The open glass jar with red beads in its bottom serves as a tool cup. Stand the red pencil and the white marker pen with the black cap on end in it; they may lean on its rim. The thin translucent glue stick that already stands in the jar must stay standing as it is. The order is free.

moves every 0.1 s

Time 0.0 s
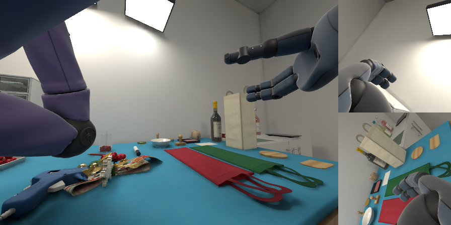C495 R534479298436506577572540557083t517489604i526592607m507592607e613483238 L413429325475507597590537521083t517511604i526408607m507408607e446506312

R500499499 L500499499t500499500i500501500m500501500
L500498499t500489501i500512500m500512500
L500497499
L500497498t500485501i500512500m500512500
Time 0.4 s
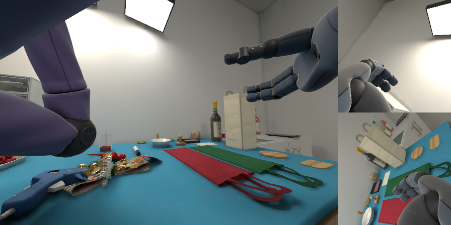C495 R534479298436506577572540557083t517489604i526592607m507592607e613483238 L413428325475507597590537521067t517501605i526418607m507418607e446506312

Lt500487500i500511500m500511500
Lt500487500i500512500m500512500
Lt500488500i500512500m500512500
Lt500495500i500507500m500507500
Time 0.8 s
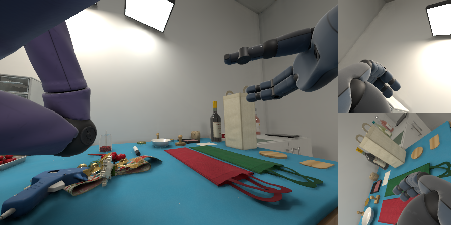C495 R534479298436506577572540557083t517489604i526592607m507592607e613483238 L413428325475507597590537520040t517487606i526431607m507431607e446505312

Lt500497500i500505500m500505500
Lt500498500i500504500m500504500
L499497498i500503499m500502499
L499497497t501487498i500510498m500506499
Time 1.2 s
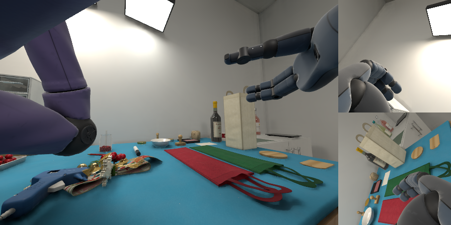C495 R534479298436506577572540557083t517489604i526592607m507592607e613483238 L413428325475507597590537520033t517485606i526436606m507436606e446505312

Lt500495499i500504499m500503499
Lt501488498i500509498m500504499
Lt499505501i500496501m500496501
Li500496501m500496501
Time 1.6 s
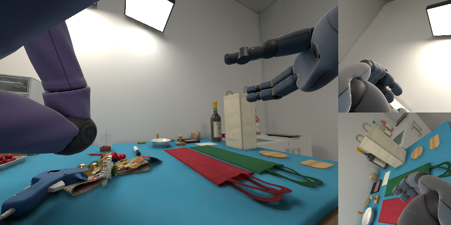C495 R534479298436506577572540557083t517489604i526592607m507592607e613483238 L413428324475507597590537520019t518476604i526441605m507441605e446505312

L501498500500500501500
L503496502499501503500
L507493505498502506500t500502500
L512491508497503509500
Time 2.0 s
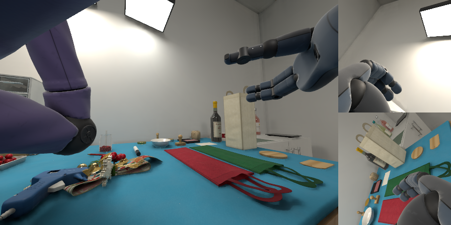C495 R534479298436506577572540557083t517489604i526592607m507592607e613483238 L415426326477507597588544518031t516483606i526436607m507436607e446505312

L516489511496504512500e493502500
L520488514495506515500e490501501
L524487517494507517500e491501501
L529488520493507520500e491501501
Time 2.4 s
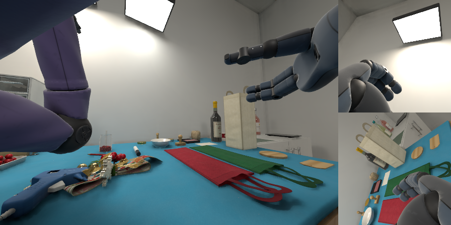C495 R534479298436506577572540557083t517489604i526592607m507592607e613483238 L425421334483511598577564506032t516484606i526436607m507436607e443504313

L533489522493508523500e489501501
L537492525492509525500e488501501
L540496527491509526500e487500500
L543501528490510528500e486500500
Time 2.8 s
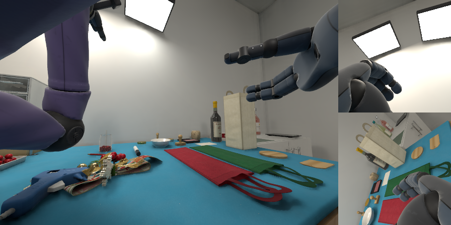C495 R534479298436506577572540557083t517489604i526592607m507592607e613483238 L442419345490518598547587488032t516484606i526436607m507436607e438503313

L545508529489511529500e486500500
L545514531488511530500e485499500
L545521531487512531500e483498500
L543528530487513531500e482498499
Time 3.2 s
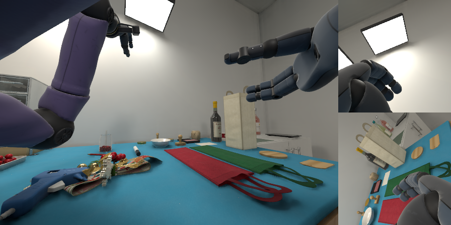C495 R534479298436506577572540557083t517489604i526592607m507592607e613483238 L462428359495533594500594467032t516484606i526436607m507436607e431502313

L540535529486514530500e482498499
L536541528485514529500e482498499
L531546526485515528500e482497498
L527549522485515526500e482496498
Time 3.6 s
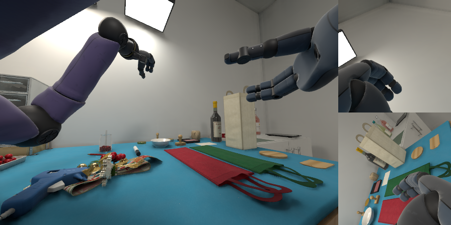C495 R534479298436506577572540557083t517489604i526592607m507592607e613483238 L477447371496551586454576453032t516484606i526436607m507436607e424501313

L523550517485516524500e483494498
L518551515484516522500e484493498
L512551512484515519500e485492498
L506551509484514516500e485492498
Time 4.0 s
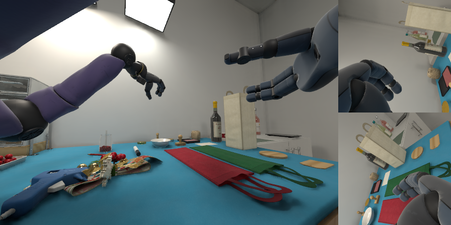C495 R533481300436506576572540557083t517489604i526592607m507592607e613485240 L482469378495566575427549452032t516484606i526436607m507436607e415499313

L500549507484513514500e485493497
L494547505484512511500e486493497
L491543504484511508500e486493496
L488539503485509506500e489494497
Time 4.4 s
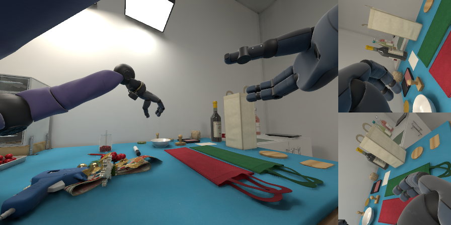C495 R534478294436506576572540557083t517489604i526592607m507592607e613482235 L481490376494583556412522459032t516484606i526436607m507436607e409493306

L485534501486507504500e489495496
L483531501487506502500e489495496
L482527501488505500500e489495496
L482524501489504499500e491496497
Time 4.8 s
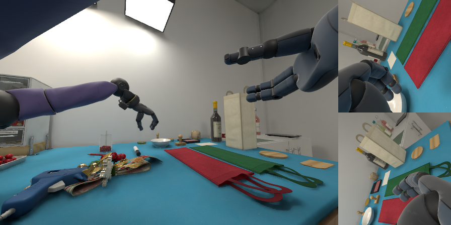C495 R534479298436506577572540556083t517489604i526592607m507592607e613483238 L474505380497592540408513464032t516484606i526436607m507436607e403492309

L482519500490502498500e492497497
L483516500492501497500e493497497
L484513500493501497500e494497497
L486510501494500497500e496498498
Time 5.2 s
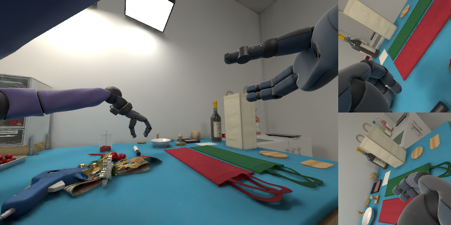C495 R534478294436506576572540557083t517489604i526592607m507592607e613482235 L466511377501596529408512464032t516484606i526436607m507436607e399489302

L488508500495500498500e498499499
L489506500497500498500e498499499
L492504500498500498500e499499499
L495503499498499499500
